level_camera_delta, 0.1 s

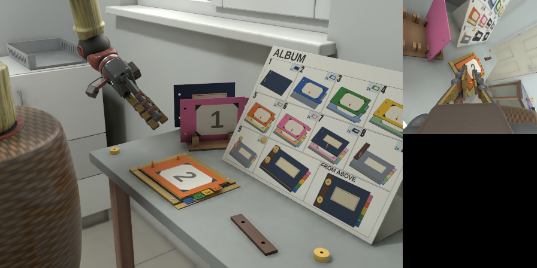R -112 349 1002, 62 50 -60, -6 -73 -68, 13. Base. Camera 452, 0 37 93, 100 0 0

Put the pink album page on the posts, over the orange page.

R500486509516493491500 B500500500
